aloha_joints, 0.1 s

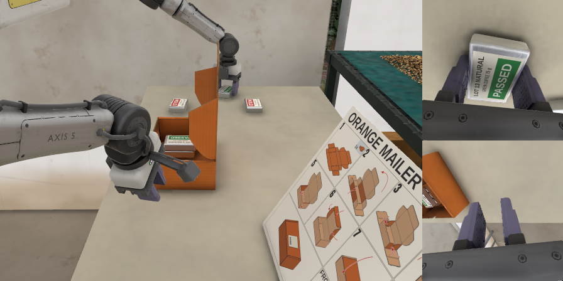R joints 46 63 -86 123 58 -47 72, 355 -217 140, 13 42 -90, -13 -89 -44, 24. L joints 38 60 -71 50 89 -54 60, 424 638 18, 0 0 -100, 96 -27 0, 56. Torso joints 487. Base. Camera 527 -798 539, -10 88 -46, 99 11 1
[0.662, 1.051, -1.239, 0.876, 1.556, -0.936, 1.048, 0.59, 0.803, 1.108, -1.496, 2.154, 1.017, -0.813, 1.252, 0.25, 0.487, 0.000, 0.000, 0.000]

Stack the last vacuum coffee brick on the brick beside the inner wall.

[0.671, 1.146, -1.243, 1.050, 1.512, -0.957, 1.140, 0.57, 0.802, 1.106, -1.496, 2.154, 1.016, -0.813, 1.254, 0.25, 0.488, 0.000, 0.000, 0.000]
